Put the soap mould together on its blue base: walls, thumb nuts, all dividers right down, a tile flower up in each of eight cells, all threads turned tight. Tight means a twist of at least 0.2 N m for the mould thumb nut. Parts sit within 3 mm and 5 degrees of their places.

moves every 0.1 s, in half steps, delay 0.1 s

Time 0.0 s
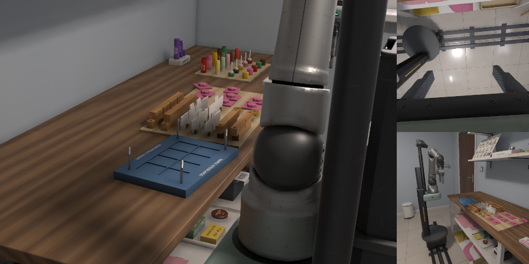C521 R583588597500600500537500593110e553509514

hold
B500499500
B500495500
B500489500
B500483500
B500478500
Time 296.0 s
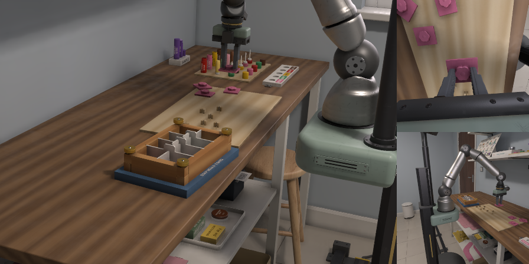C521 R529628723500600500593500464027e563515659

R478498381500502500500
R476502379500504500500
R475500380
R476500382499502499500
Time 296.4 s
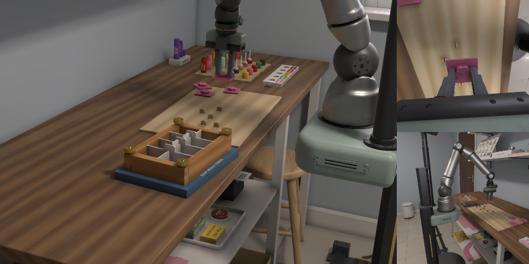C521 R523628696500600501592500462027e571510647

R478500381499504499500
R476500379
R478500381499502501500
R476500382499502501500
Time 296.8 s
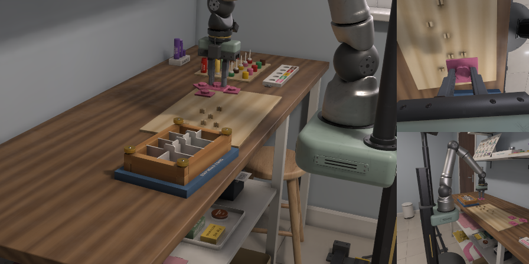C521 R518628669500600500592500460027e577508639

R476500382500504500500
R476500379
R476500379499502501500
R478500381499504501500
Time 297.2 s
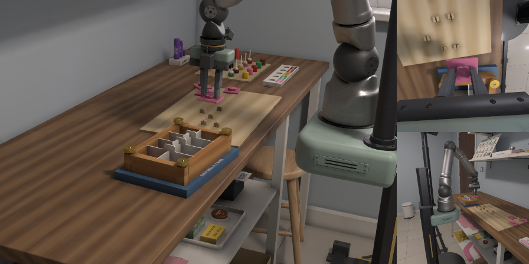C521 R513628643500600501591500458027e579508631

R476500382
R476504382499502499500e489516447
R479508388e486518444
R484522410499502501500
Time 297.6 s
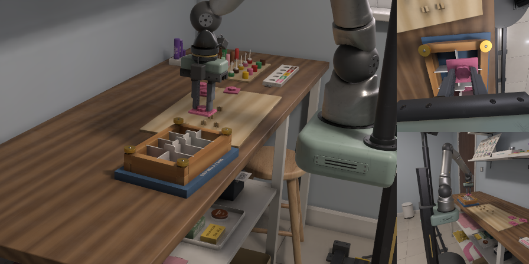C521 R508629617501600500590500456027e577512620

R488534437
R492536469
R497532491
R500518503
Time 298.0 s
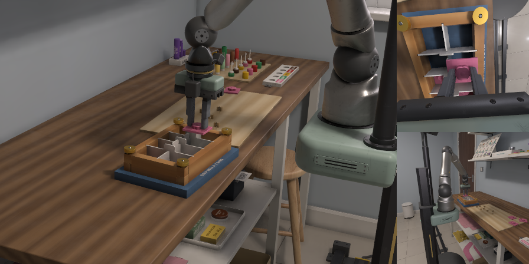C521 R506636608500600500590500456027e572515614

hold
hold
R500500500
R500502500
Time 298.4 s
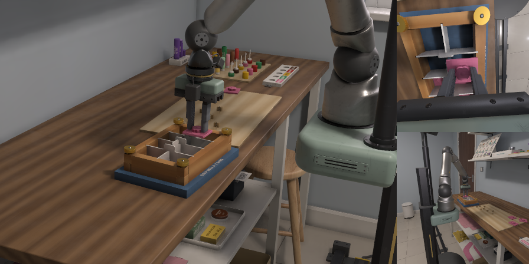C521 R506637608500600500590500456027e572516614

R500506500501502499500
R501510501
R500512500
R501514501
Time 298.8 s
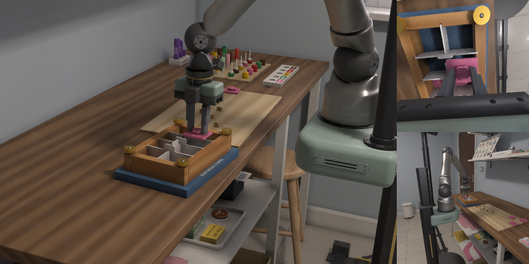C521 R506639608500600500589500455027e570517612

R500516500
R500516500
R500516500
R500518500
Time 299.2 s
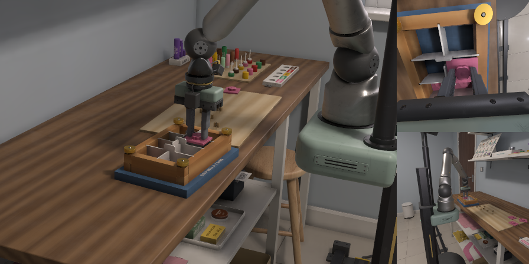C521 R506643608500600501589500455027e568518611

R500522500
R500526500
R500530500
R500532500
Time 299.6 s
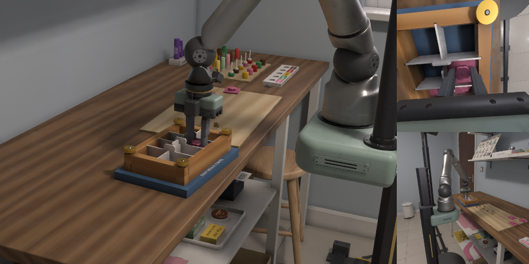C521 R506648608501600501589500455027e565521610

R500528500
R500524500
R500518500
R500512500
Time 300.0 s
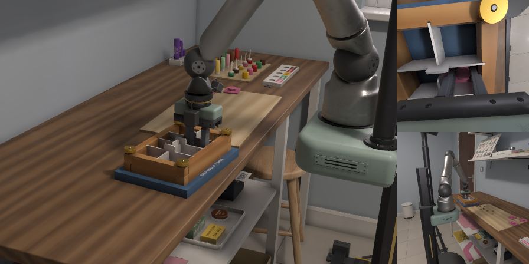C521 R506654608500600501589500455027e561523608

R500508500
R501506499
R501504499
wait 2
R503502500500500500510
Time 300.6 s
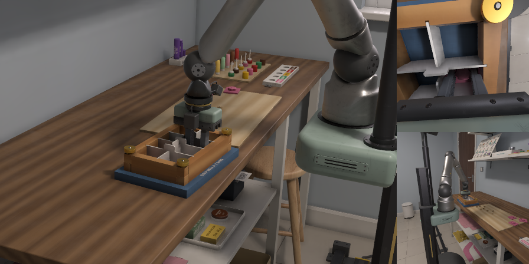C521 R506655608500600501589500455027e560524608

R503502500500500500503
hold
hold
hold
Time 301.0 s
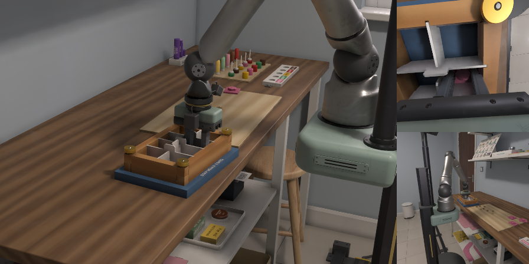C521 R506655608500600501589500455030e560524608

hold
hold
hold
R500474500
R500444500
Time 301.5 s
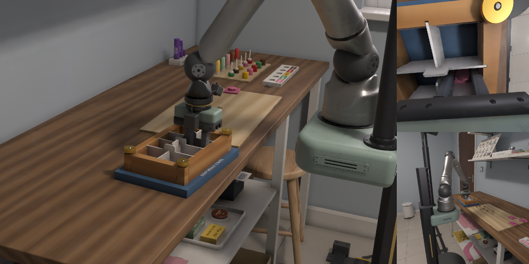C521 R506655608501600501589500455030e562523609

R500412500
R498396507
R502408542
R503434582
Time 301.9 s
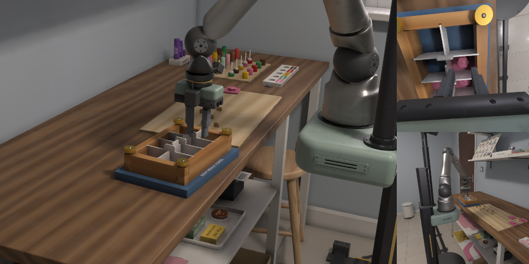C521 R506635610500600500589500455030e574514616

R503466608499498499500
R504488618500496500512
R504500620
R505500622500498500500
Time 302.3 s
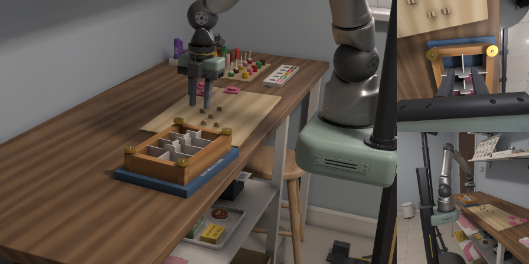C521 R507628634500600500590500457042e575510628

R504500623500496500500
R502500622
R504500620501498499500
R505500622501498499500
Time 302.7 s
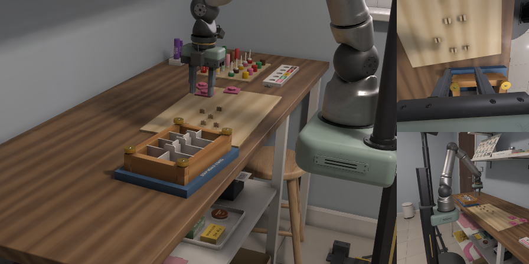C521 R508628661500600500591500459042e571511636

R505500622500498500500
R504500620500496500500
R504500620e461520537
R502500622503498500500
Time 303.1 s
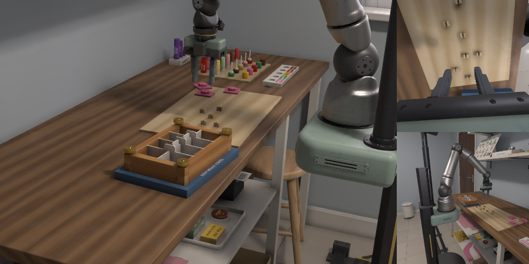C521 R510628689500600499592499461042e563514645

R504500620501498501500
R505500622500496500500
R504502620
R504502620500498500500
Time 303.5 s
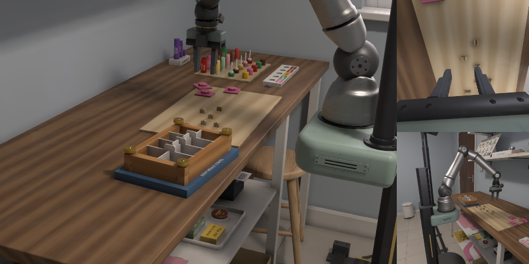C521 R511628716501600500593499463042e555520658

R504502620501498501500
R505510619501496501500
R504528609
R503548596
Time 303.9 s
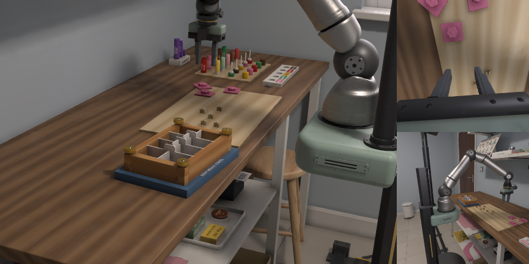C521 R512630743500600500594500465042e548530675

R501564559
R501570524
R498556504
R500536500
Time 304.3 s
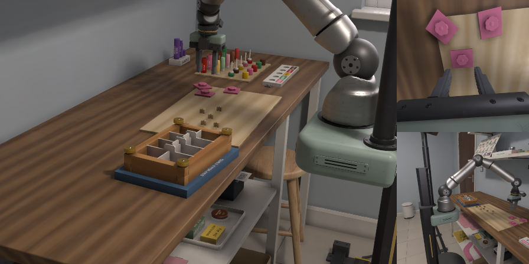C521 R512644754500600500594500465042e544539684

R501516499
R500506500
R499502499500498500500
hold
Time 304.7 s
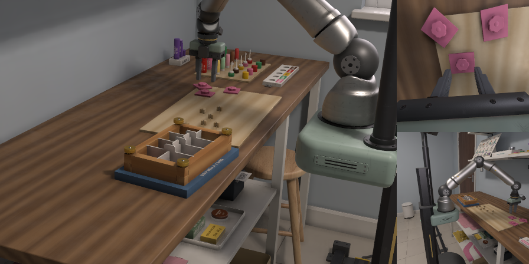C521 R512647754500600500594500465042e543540684

hold
R500524500
R499546501500498500500
R499546501
